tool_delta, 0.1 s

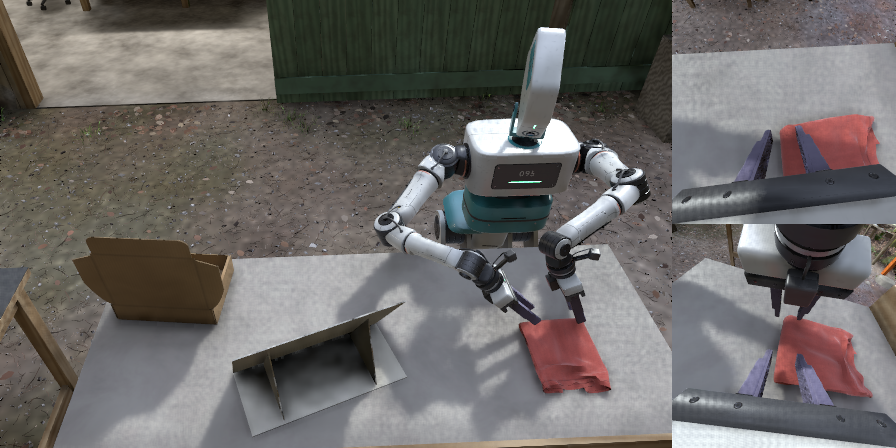R 517 1185 947, 73 68 -8, 3 -14 -99, 43. L 642 1187 951, 42 90 -11, 4 -13 -99, 43. Base. Camera 2045, -1 66 75, 100 2 0

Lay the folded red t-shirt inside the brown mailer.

R491499508500500500500 L495499511500501500500 B500500500
